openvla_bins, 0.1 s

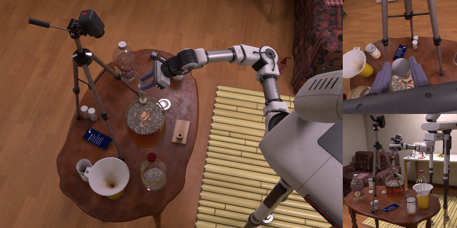R -113 -124 1487, -77 35 54, -5 -87 50, 35. Base. Camera 1639, 0 -51 -86

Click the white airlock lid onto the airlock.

128 130 132 128 128 129 59 128 128 128
